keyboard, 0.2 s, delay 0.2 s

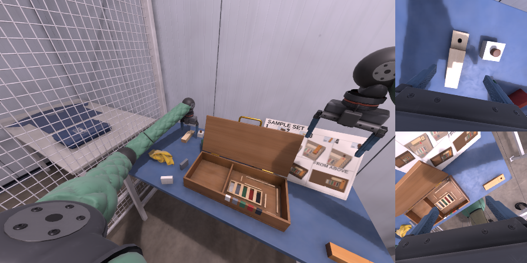R 417 254 325, 0 100 0, 64 0 -77, 110. L -63 540 842, 0 100 -1, 91 0 -41, 110. Base. Head 28 33. Camera 612, 0 55 84, 100 0 0

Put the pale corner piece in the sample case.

R> d12 s12 e2 L> d27 w2 e2 B -1 -2 1.6
